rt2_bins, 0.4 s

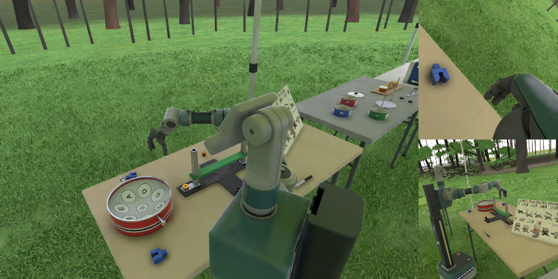R 670 -335 152, 0 -1 -100, 100 -8 0, 68, tips 15 5 125, 24 88 126, 6 88 125, -10 41 66, -22 39 60. Base. Camera -68 392 822, 45 -73 -52, -85 -52 -1

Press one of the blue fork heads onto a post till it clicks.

0 174 173 97 153 125 46 73 128 128 128 128 128 128 128 128 128 128 128 128 128 128 128 128 128 128
